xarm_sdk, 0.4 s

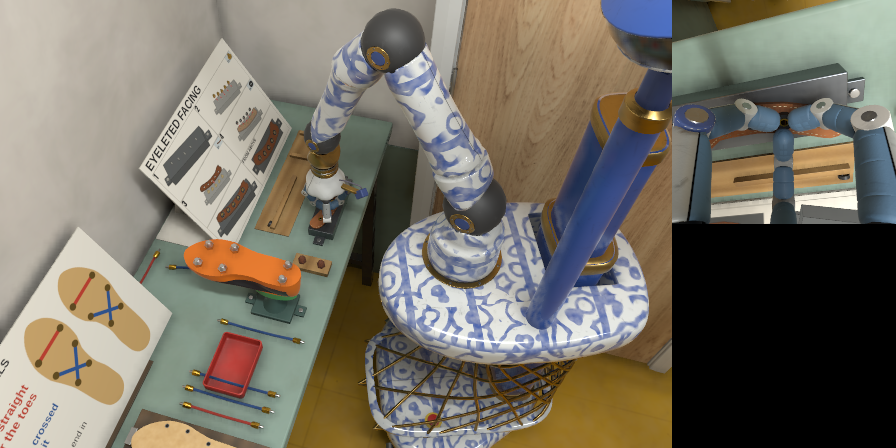R 325 -200 35, 0 0 -100, 89 46 0, 10, tips 0 -13 132, 11 6 133, -12 6 133. Base. Camera 328 662 1178, -1 -58 -81, -100 7 -3
arm.set_servo_cartesian([324.7, -200.3, 34.6, -179.8, 0.2, 117.6])
arm.set_gripper_position(57)
arm.move_thumb(0.0, -12.7, 132.2)
arm.move_index(10.9, 6.3, 132.8)
arm.move_middle(-11.6, 6.1, 132.6)
base.move(0.0, 0.0, 0.0)

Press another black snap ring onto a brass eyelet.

arm.set_servo_cartesian([325.7, -200.4, 33.6, -179.8, 0.2, 117.6])
arm.set_gripper_position(45)
arm.move_thumb(0.0, -13.6, 132.2)
arm.move_index(11.4, 6.9, 133.4)
arm.move_middle(-11.6, 6.6, 132.6)
